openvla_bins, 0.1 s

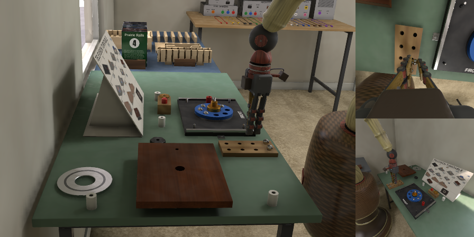R 231 26 1289, -5 92 38, -24 -38 89, 17. Base. Camera 577, 4 -92 -38

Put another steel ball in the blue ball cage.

124 119 145 128 128 128 19 128 128 128
